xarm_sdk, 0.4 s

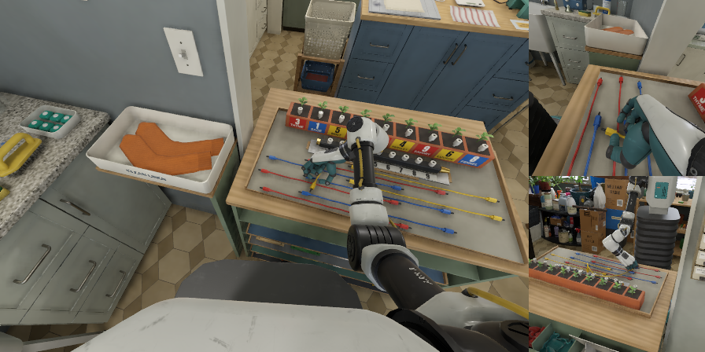R 466 -146 41, -41 16 -90, 45 89 -5, 11, tips 17 28 106, 17 65 108, 6 43 74, -10 40 66, -22 39 59. Base. Head 3 57. Camera 63 1 686, 54 3 -84, 6 -100 0
arm.set_servo_cartesian([465.7, -146.4, 41.4, -176.8, -25.6, 151.6])
arm.set_gripper_position(96)
arm.move_thumb(17.3, 28.3, 106.3)
arm.move_index(17.5, 65.3, 107.6)
arm.move_middle(6.3, 43.0, 73.6)
arm.move_ring(-10.1, 40.4, 65.7)
arm.move_little(-21.6, 39.3, 59.3)
base.move(0.0, 0.0, 0.0)
head.move(3.3, 56.9)

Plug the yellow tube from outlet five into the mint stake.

arm.set_servo_cartesian([459.3, -145.9, 22.0, -176.4, -27.2, 151.5])
arm.set_gripper_position(94)
arm.move_thumb(16.8, 27.6, 106.2)
arm.move_index(17.4, 65.0, 107.6)
arm.move_middle(6.3, 42.5, 73.1)
arm.move_little(-21.4, 39.3, 59.5)
